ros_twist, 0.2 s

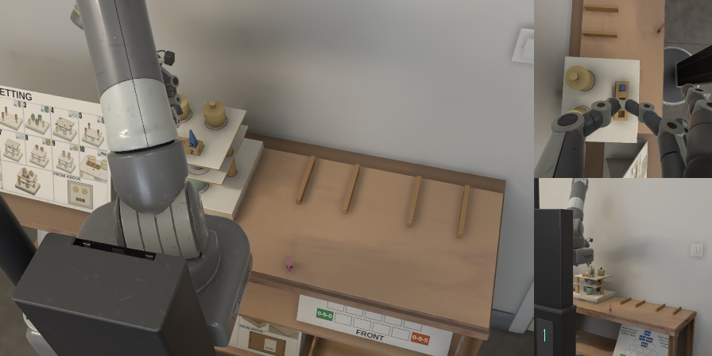R 506 198 309, -3 -41 -91, -100 6 0, 6, tips 0 -17 175, 30 95 176, 0 12 178, -30 97 176. Camera -404 -336 1302, 60 21 -77, 25 -97 -7

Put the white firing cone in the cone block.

twist: {linear: {x: 0.002, y: 0.005, z: -0.096}, angular: {x: 0.00, y: 0.00, z: 0.02}}
gripper: {position: 0.000}
thumb: {thumb_x: 0.000, thumb_y: 0.000, thumb_z: 0.000}
index: {index_x: 0.000, index_y: 0.000, index_z: 0.000}
middle: {middle_x: 0.000, middle_y: 0.000, middle_z: 0.000}
ring: {ring_x: 0.000, ring_y: 0.000, ring_z: 0.000}
